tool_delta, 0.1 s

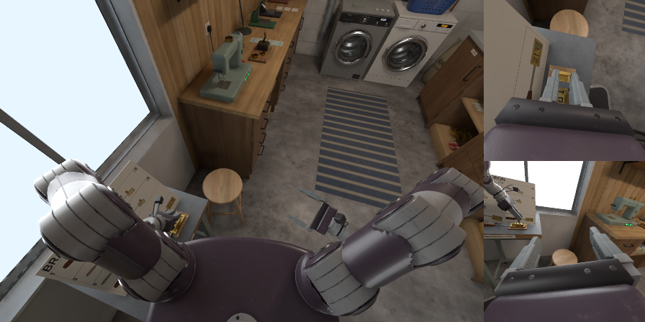R 197 649 276, -81 7 59, 52 -38 77, 94. L -288 809 291, 17 82 55, 95 1 -32, 23. Base. Camera 887, 0 81 58, 100 0 0

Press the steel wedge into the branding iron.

R500500500 L500500500500500500477 B500500500
